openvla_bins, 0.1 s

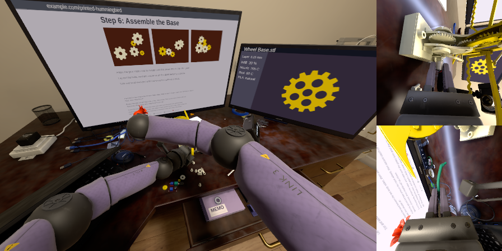R -124 16 495, -2 7 100, 10 99 -7, 4. L 18 97 531, 55 -19 82, 41 -79 -46, 14. Head -15 34. Camera 422, 0 -82 -57

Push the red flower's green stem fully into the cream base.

128 128 128 128 128 128 0 128 128 128 128 128 128 90 128 128
